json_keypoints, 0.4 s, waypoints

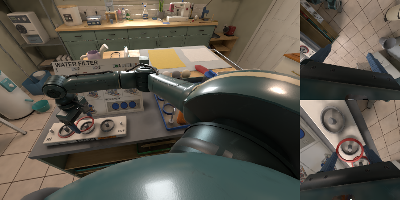R 505 -43 960, -1 0 -100, -58 82 0, 81. L 330 419 1206, 0 0 -100, 0 100 0, 110. Base. Head -45 46. Camera 87 -57 1402, 49 -49 -72, -71 -71 0
{"right": {"points": [505.9, -42.9, 1080.4, 534.2, -84.1, 960.2, 476.1, -1.5, 960.6]}, "left": {"points": [330.2, 419.2, 1326.3, 330.2, 484.2, 1206.3, 330.4, 354.2, 1206.3]}, "base": [0.0, 0.0, 0.000], "head": [-0.784, 0.798]}

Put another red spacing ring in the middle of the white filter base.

{"right": {"points": [505.4, -43.5, 1062.4, 532.9, -82.1, 942.2, 477.5, -3.5, 942.7]}, "left": {"points": [329.2, 418.3, 1326.7, 329.1, 483.3, 1206.7, 329.3, 353.3, 1206.7]}, "base": [0.1, 0.0, 0.000], "head": [-0.782, 0.798]}
